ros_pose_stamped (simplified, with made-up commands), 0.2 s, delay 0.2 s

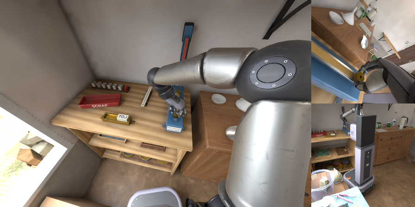R 424 -143 900, 0 0 -100, -51 -86 0, 21, tips 12 23 104, 20 57 105, 5 56 105, -8 34 53. Base. Head -7 46. Camera 131 -10 1282, 69 -8 -72, -12 -99 0
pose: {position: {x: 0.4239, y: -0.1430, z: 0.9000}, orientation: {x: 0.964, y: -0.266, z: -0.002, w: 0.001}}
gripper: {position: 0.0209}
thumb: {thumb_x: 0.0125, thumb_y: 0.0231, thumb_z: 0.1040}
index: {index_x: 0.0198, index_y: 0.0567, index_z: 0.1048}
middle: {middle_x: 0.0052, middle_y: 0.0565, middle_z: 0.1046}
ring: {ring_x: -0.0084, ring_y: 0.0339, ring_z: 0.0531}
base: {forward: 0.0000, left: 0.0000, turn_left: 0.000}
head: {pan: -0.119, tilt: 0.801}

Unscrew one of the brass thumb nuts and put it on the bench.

pose: {position: {x: 0.4231, y: -0.1437, z: 0.9006}, orientation: {x: 0.999, y: -0.053, z: -0.002, w: 0.001}}
gripper: {position: 0.0064}
thumb: {thumb_x: 0.0135, thumb_y: 0.0309, thumb_z: 0.1021}
index: {index_x: 0.0198, index_y: 0.0527, index_z: 0.1040}
middle: {middle_x: 0.0052, middle_y: 0.0522, middle_z: 0.1041}
ring: {ring_x: -0.0084, ring_y: 0.0339, ring_z: 0.0503}
base: {forward: -0.0002, left: -0.0001, turn_left: 0.000}
